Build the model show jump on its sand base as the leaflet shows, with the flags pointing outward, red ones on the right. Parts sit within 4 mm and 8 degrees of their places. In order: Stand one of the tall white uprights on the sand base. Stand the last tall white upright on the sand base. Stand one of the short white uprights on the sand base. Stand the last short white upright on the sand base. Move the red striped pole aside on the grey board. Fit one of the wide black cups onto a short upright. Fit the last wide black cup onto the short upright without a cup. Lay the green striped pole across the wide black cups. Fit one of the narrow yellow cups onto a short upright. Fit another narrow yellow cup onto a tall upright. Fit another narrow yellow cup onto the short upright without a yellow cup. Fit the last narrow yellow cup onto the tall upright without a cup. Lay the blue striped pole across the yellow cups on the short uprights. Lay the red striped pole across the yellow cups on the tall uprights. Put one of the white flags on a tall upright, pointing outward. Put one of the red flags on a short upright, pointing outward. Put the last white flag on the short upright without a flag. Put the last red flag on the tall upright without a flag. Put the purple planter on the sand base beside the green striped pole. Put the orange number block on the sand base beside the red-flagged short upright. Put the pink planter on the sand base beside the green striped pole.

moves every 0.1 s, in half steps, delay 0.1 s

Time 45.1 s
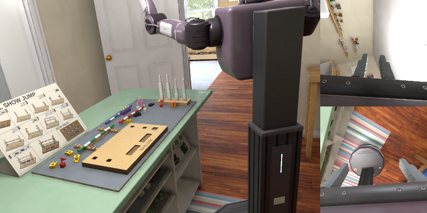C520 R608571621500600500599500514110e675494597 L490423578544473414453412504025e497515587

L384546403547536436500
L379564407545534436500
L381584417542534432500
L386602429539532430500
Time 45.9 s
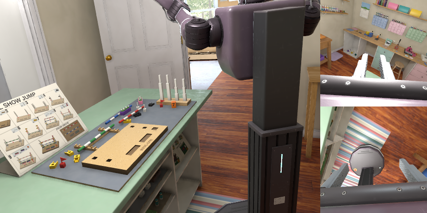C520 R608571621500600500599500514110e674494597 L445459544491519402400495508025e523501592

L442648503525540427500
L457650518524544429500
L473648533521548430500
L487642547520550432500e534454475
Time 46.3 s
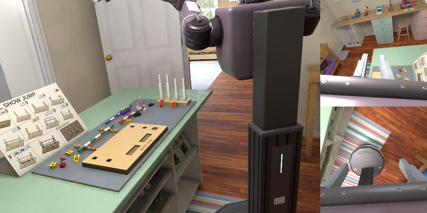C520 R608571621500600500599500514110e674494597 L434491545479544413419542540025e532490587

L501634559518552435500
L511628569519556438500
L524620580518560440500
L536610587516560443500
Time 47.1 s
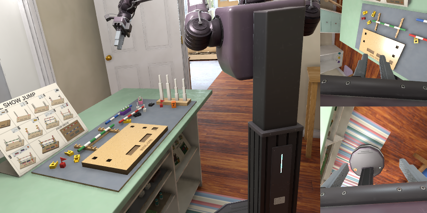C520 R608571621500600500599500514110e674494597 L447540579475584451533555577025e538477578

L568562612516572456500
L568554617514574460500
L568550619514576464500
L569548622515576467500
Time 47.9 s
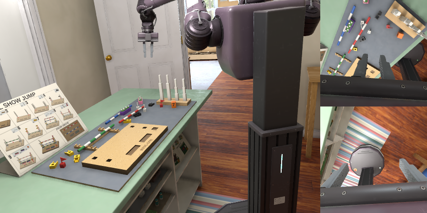C520 R608571621500600500599500514110e674494597 L479562630492599490599507493025e533482582

L540538582512550486500
L527528557510534489500
L509516530507518495500
L499508511
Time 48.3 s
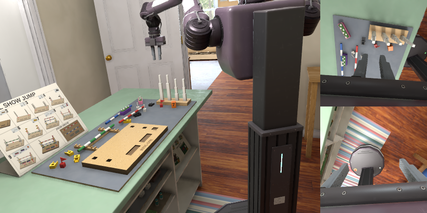C520 R608571621500600500599500514110e675494597 L488569646500600499591500459025e530487585

L496504503
Le505490494
hold
hold
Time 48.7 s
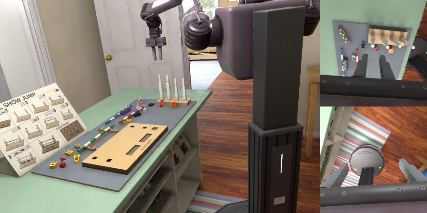C520 R608571621500600500599500514110e675494597 L488569646500600500591500459025e530486585

hold
hold
L495506504
hold
L494506503
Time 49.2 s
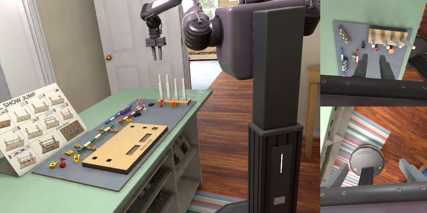C520 R608571621500600500599500514110e674494597 L488569646500600500591500459025e529486585

hold
hold
hold
L499490502
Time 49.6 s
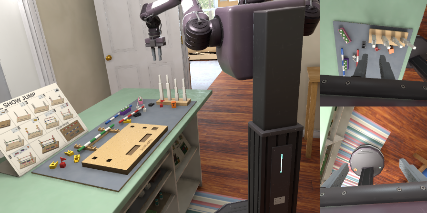C520 R608571621500600500599500514110e674494597 L487569646500600500591500459025e529487585

L499480502
L501492503
L502516501
L502546501
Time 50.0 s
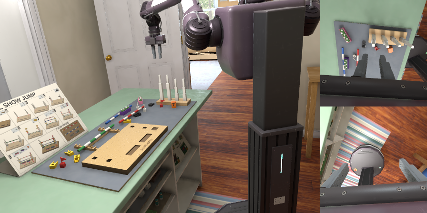C520 R608571621500600500599500514110e675494597 L488568646500600500591500459025e529486585

L499568502
L496576503
L496574503
L497560501
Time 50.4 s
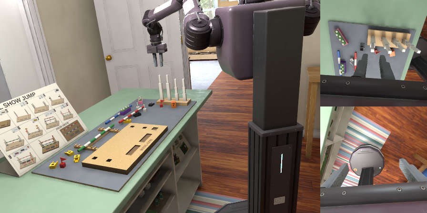C520 R608571621500600500599500514110e674494597 L488582646500600500591500459025e531493589

L497542501
L499524502
L499512502
hold
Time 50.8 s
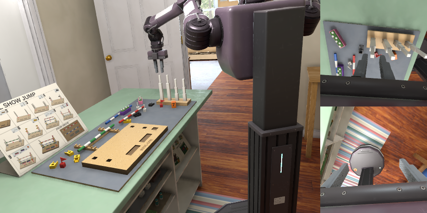C520 R608571621500600500599500514110e675494597 L488588646500600500591500459025e532496590

L496504503
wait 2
L495516502
L493530501
L493542501
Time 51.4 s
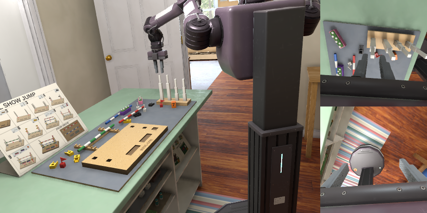C520 R608571621500600500599500514110e674494597 L488590646500600500591500459025e531497591

L494548503
L496548503
L499542502
L499530502
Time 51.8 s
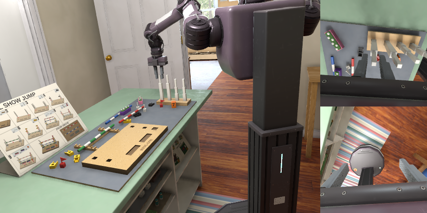C520 R608571621500600500599500514110e674494597 L487599646500600500591500459025e531502593

L499520502
L496512503
hold
hold
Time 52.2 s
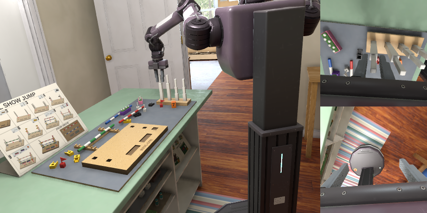C520 R608571621500600500599500514110e675494597 L487602646500600500591500459025e531504593

L499504502498500499475
hold
hold
L496504503
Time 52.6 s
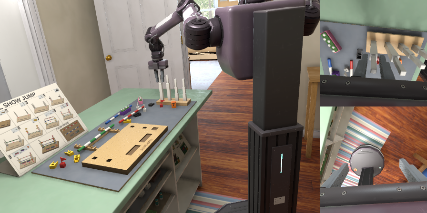C520 R608571621500600500599500514110e675494597 L488602646500600500591500459020e530504593

hold
hold
hold
hold
L497486501
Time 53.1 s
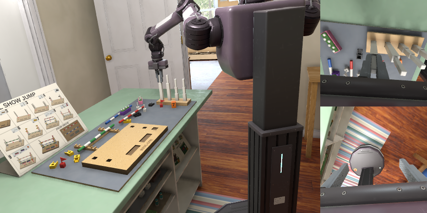C520 R608571621500600500599500514110e675494597 L487602646500600500591500459009e530504593

L497464501
L495442493499500502500e516454483
L487432477
L470450441
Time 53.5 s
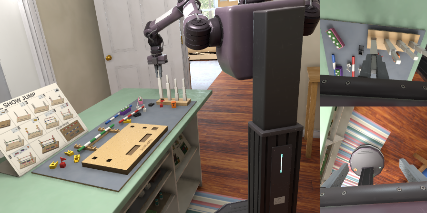C520 R608571621500600500599500514110e675494597 L486590643499600500591500459009e532496590

L454478406
L447494393
L448500392
L447502391
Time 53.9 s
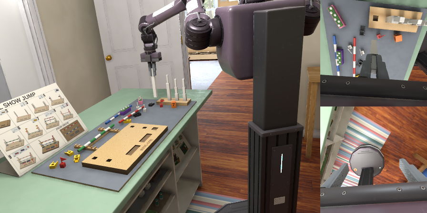C520 R608571621500600500599500514110e674494597 L476587621500600500591500459009e536492588

L447500391e498484490
L447500391
L447500391
L448500392498502499500
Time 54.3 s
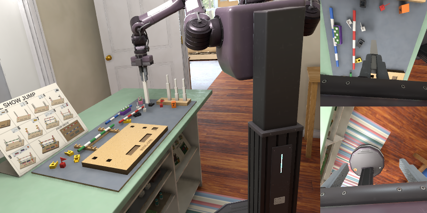C520 R608571621500600500599500514110e674494597 L465586596500600500591500459009e532490587

L448500392
L447500391e456492493
L447502391e448492491
L447500391e441494487
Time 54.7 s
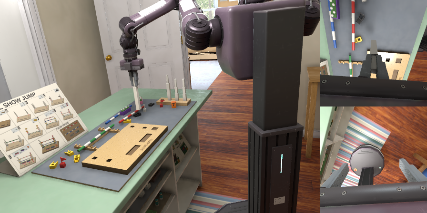C520 R608571621500600500599500514110e675494597 L454585572500600500591500458009e520489586

L447500391
L448500392
L448500392
L447500391
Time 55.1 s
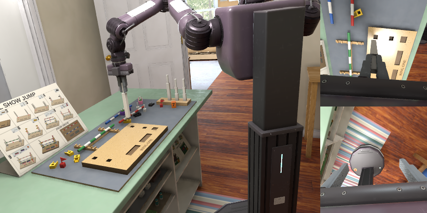C520 R608571621500600500599500514110e675494597 L443584547500600500591500458009e503490581

L447500391
L448500392
L448500392e424500438
L447500391e427500428
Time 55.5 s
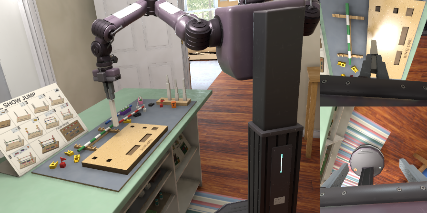C520 R608571621500600500599500514110e675494597 L432583522500600500591500458009e484491569

L447500391
L448500389499502502500e443496411
L450502393e451492404
L455514404500500500500
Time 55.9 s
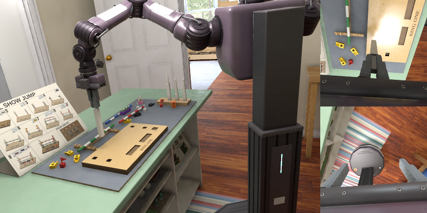C520 R608571621500600500599500514110e675494597 L421583498500600500590500457009e470491549

L460528421
L476540456
L489542490
L495530504
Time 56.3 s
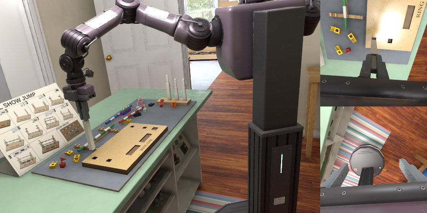C520 R608571621500600500599500514110e675494597 L416590486500600500590500457009e464497538

L498518504
hold
L498508499
hold
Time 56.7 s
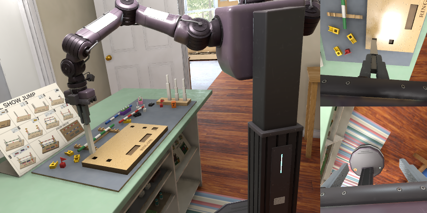C520 R608571621500600500599500514110e675494597 L416592486500600500590500457009e463498538

hold
hold
L498504504
L499510502
L501514503
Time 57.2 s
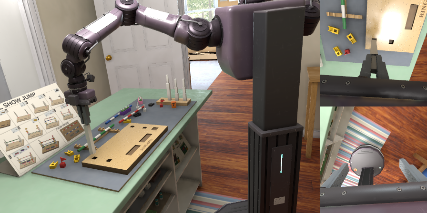C520 R608571621500600500599500514110e675494597 L416593486500600500590500457009e463498538

L501514503
L499514502
L499514502
L499514502
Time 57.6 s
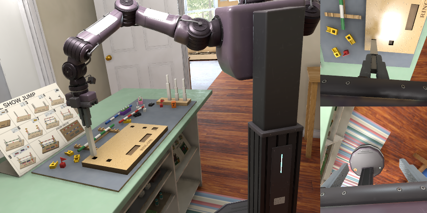C520 R608571621500600500599500514110e675494597 L417595486500600500590500457009e463499538

L497514501
L497514501
L496516503
L496516503
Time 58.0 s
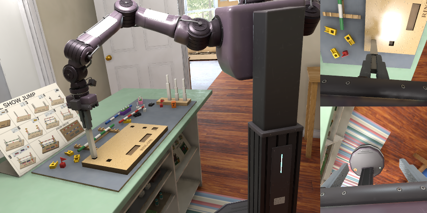C520 R608571621500600500599500514110e675494597 L417598486500600500590500457009e463500538

L497514501
L499514502
L499516502
L496516503
